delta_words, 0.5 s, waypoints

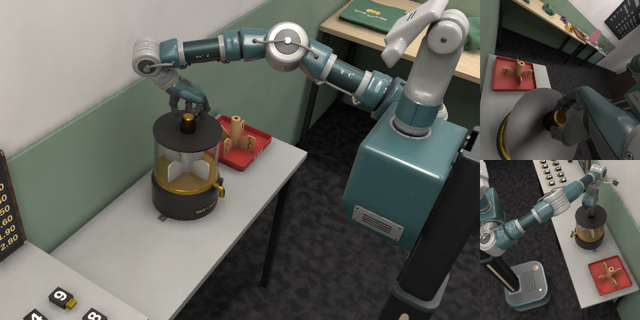R -61 761 1081, 1 100 -1, 94 -1 33, 30, tips 15 24 124, 25 68 125, 6 70 126, -9 41 57, -22 41 51. Base. Camera 1054, 6 64 77, 99 -10 0

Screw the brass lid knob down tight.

R right 1 near 1 tipnear 1 ccw 45 open 3t500498501i500502500m500500500r500499505l501497507 B500500500
